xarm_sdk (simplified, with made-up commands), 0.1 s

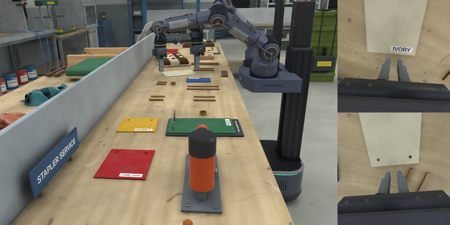R 442 176 37, 0 -1 -100, 35 -94 1, 15. L 637 251 35, -1 0 -100, -35 94 0, 16. Base. Camera 406 1936 388, 11 -94 -34, -99 -11 -2
right.set_servo_cartesian([442.2, 175.6, 37.5, 179.7, 0.4, 20.3])
right.set_gripper_position(119)
left.set_servo_cartesian([637.3, 250.8, 35.5, 179.9, -0.3, -159.5])
left.set_gripper_position(125)
base.move(0.0, 0.0, 0.0)

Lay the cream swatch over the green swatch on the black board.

right.set_servo_cartesian([443.0, 177.5, 34.7, 179.7, 0.4, 20.3])
left.set_servo_cartesian([637.5, 250.6, 34.4, 179.9, -0.3, -159.5])
